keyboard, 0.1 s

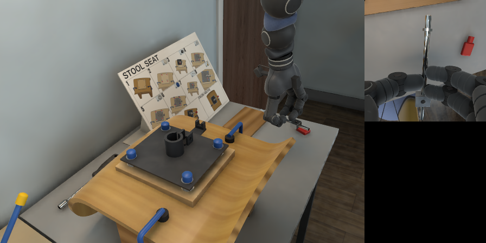R 264 500 758, 19 98 6, 77 -19 61, 0, tips 0 -13 159, 15 10 160, -15 9 161. Base. Camera 625, -4 54 84, 100 7 0

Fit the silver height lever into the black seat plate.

> a13 r19 s9 e5 l2 x1
